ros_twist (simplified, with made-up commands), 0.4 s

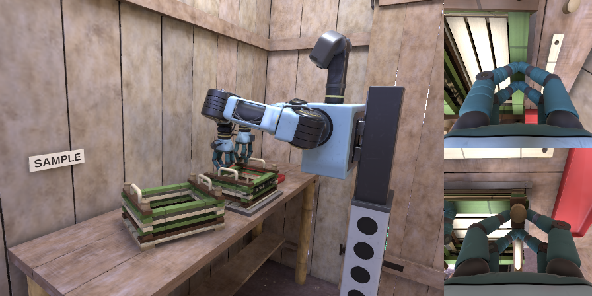R 458 -117 138, 0 0 -100, 0 -100 0, 16, tips 18 -15 130, 19 17 130, -19 5 130, -19 -5 130. L 478 23 117, 1 0 -100, 100 -1 1, 0, tips 19 6 129, 19 -3 129, -19 -3 130, -19 6 130. Base. Camera -173 1026 437, 54 -82 -19, -83 -56 4

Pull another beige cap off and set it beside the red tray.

right_twist: {linear: {x: -0.001, y: 0.000, z: 0.010}, angular: {x: 0.00, y: 0.00, z: 0.00}}
right_gripper: {position: 0.002}
right_thumb: {thumb_x: -0.001, thumb_y: -0.032, thumb_z: 0.019}
right_index: {index_x: 0.000, index_y: 0.041, index_z: 0.029}
right_middle: {middle_x: 0.000, middle_y: 0.041, middle_z: 0.035}
right_ring: {ring_x: 0.000, ring_y: -0.042, ring_z: 0.036}
left_twist: {linear: {x: 0.000, y: 0.000, z: 0.000}, angular: {x: 0.00, y: 0.00, z: 0.00}}
left_gripper: {position: 0.000}
left_thumb: {thumb_x: 0.000, thumb_y: 0.000, thumb_z: 0.000}
left_index: {index_x: 0.000, index_y: 0.000, index_z: 0.000}
left_middle: {middle_x: 0.000, middle_y: 0.000, middle_z: 0.000}
left_ring: {ring_x: 0.000, ring_y: 0.000, ring_z: 0.000}
cmd_vel: {linear: {x: 0.000, y: 0.000}, angular: {z: 0.000}}
